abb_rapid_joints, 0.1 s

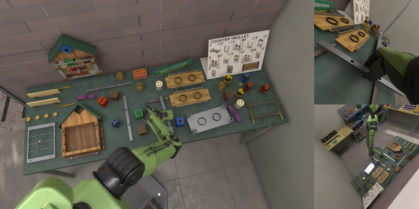R joints -13 36 67 -76 121, 214 -564 41, -3 -8 -100, -49 -87 8, 12, tips 15 33 124, 22 60 126, 5 60 125, -10 36 60. Torso joints 880. Base. Camera -62 -189 1381, 27 -27 -92, -72 -69 -1
MoveAbsJ [-12.8,36.2,67.5,-76.1,120.9], vmax, fine, tool0;
g_MoveTo 11.6;
Set_thumb [14.7,33.0,123.9];
Set_index [22.1,59.6,125.7];
Set_middle [5.5,59.6,124.8];
Set_ring [-10.0,36.3,60.3];
Set_torso [879.9];
Set_base [0.0,0.0,0.0];

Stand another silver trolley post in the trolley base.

MoveAbsJ [-15.7,38.0,74.2,-80.7,122.4], vmax, fine, tool0;
g_MoveTo 0.5;
Set_thumb [20.2,71.0,104.3];
Set_index [19.9,38.8,116.8];
Set_middle [5.4,42.5,115.2];
Set_ring [-10.0,36.2,60.3];
